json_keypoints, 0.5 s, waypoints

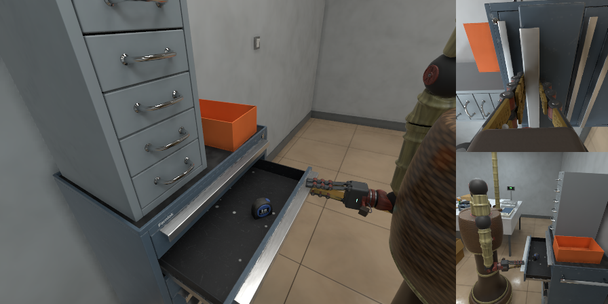R 440 157 64, 53 85 2, 2 1 -100, 23. Camera -155 561 606, 86 -14 -49, -19 -98 -6
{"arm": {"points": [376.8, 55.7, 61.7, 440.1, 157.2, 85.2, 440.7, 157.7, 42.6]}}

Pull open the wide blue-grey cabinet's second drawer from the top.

{"arm": {"points": [296.6, -24.1, 63.3, 361.7, 76.5, 74.5, 361.9, 76.7, 54.6]}}
